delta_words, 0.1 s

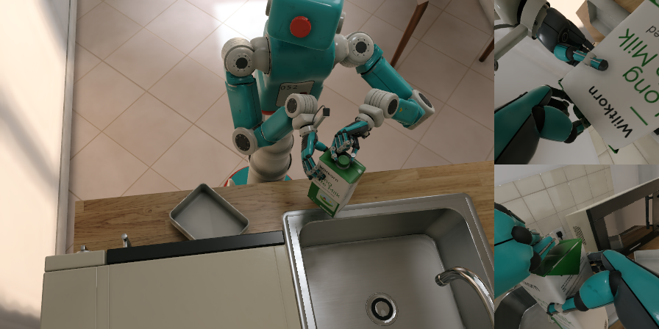R 244 935 501, 75 26 -61, -63 0 -78, 54, tips 10 -5 82, 13 58 83, 3 59 84, -8 59 81, -19 69 67. L 268 880 491, -7 18 -98, 100 6 -6, 10, tips 8 -20 81, 10 -50 81, 4 -29 41, -7 -28 37, -14 -28 33. Camera 2053, 5 88 47, 100 -6 0

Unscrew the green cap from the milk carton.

R right 1 near 1 tipaway 0 close 15t506546493i500475496m500487497r501495500l500500500 L away 1 tipaway 0 close 10t508466476i509542473m500500500r500501501l500500500
